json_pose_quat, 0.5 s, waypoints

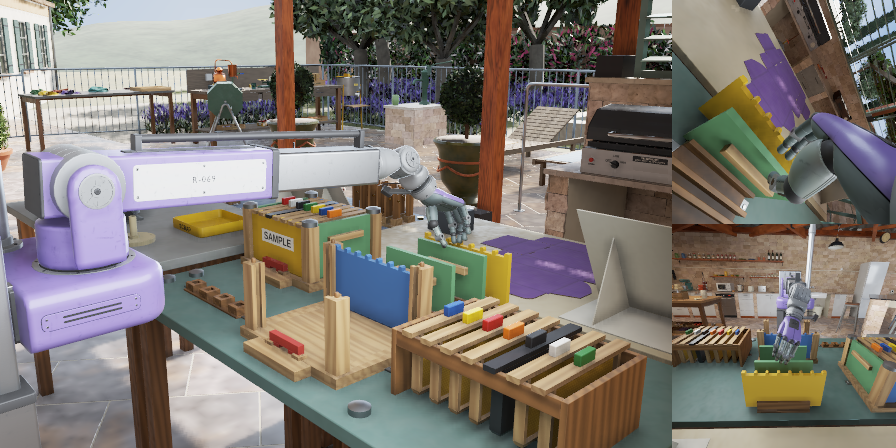R 886 -77 954, 1 -34 -94, 100 0 1, 27, tips 16 26 122, 21 69 122, 4 69 123, -12 69 120, -27 71 108. Base. Camera -319 -1087 1398, 62 74 -25, 76 -65 0
{"arm": {"position": [0.886, -0.077, 0.954], "rotation": [0.127, 0.697, 0.696, -0.120], "gripper": 0.027, "thumb": [0.016, 0.026, 0.122], "index": [0.021, 0.069, 0.122], "middle": [0.004, 0.069, 0.123], "ring": [-0.012, 0.069, 0.120], "little": [-0.027, 0.071, 0.108]}, "base": [0.000, 0.000, 0.000]}

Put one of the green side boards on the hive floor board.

{"arm": {"position": [0.888, -0.077, 0.920], "rotation": [0.129, 0.696, 0.696, -0.122], "thumb": [0.015, 0.026, 0.122], "middle": [0.003, 0.069, 0.124], "little": [-0.027, 0.072, 0.107]}}
